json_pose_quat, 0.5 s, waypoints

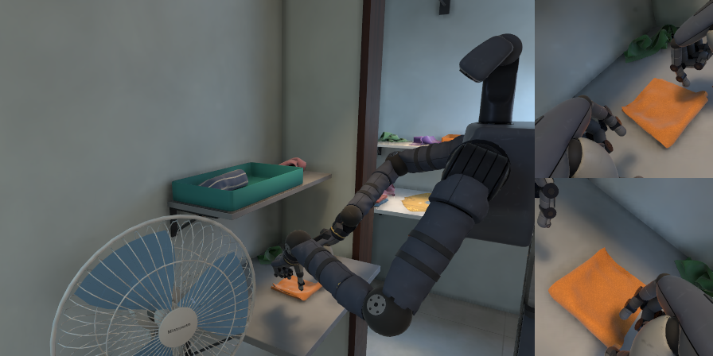R 523 -44 828, -9 14 -99, 99 13 -7, 21, tips 15 21 124, 15 72 126, 6 43 74, -10 40 66, -22 39 60. L 532 127 862, -6 -27 -96, -87 49 -8, 34, tips 15 -13 125, 15 -80 126, 7 -44 74, -10 -40 66, -21 -39 59. Base. Camera 19 1109 1419, 52 -83 -21, -85 -53 0
{"right": {"position": [0.523, -0.044, 0.828], "rotation": [0.078, -0.658, -0.748, -0.022], "gripper": 0.021, "thumb": [0.015, 0.021, 0.124], "index": [0.015, 0.072, 0.126], "middle": [0.006, 0.043, 0.074], "ring": [-0.010, 0.040, 0.066], "little": [-0.022, 0.039, 0.060]}, "left": {"position": [0.532, 0.127, 0.862], "rotation": [0.094, 0.496, -0.857, 0.102], "gripper": 0.034, "thumb": [0.015, -0.013, 0.125], "index": [0.015, -0.080, 0.126], "middle": [0.007, -0.044, 0.074], "ring": [-0.010, -0.040, 0.066], "little": [-0.021, -0.039, 0.059]}, "base": [0.000, 0.000, 0.000]}

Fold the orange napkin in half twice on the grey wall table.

{"right": {"position": [0.554, -0.069, 0.825], "rotation": [0.121, -0.617, -0.777, -0.029], "thumb": [0.015, 0.022, 0.124], "little": [-0.021, 0.039, 0.060]}, "left": {"position": [0.565, 0.097, 0.856], "rotation": [0.108, 0.558, -0.815, 0.108], "gripper": 0.026, "thumb": [0.015, -0.018, 0.124], "index": [0.015, -0.075, 0.125], "ring": [-0.010, -0.041, 0.065]}}
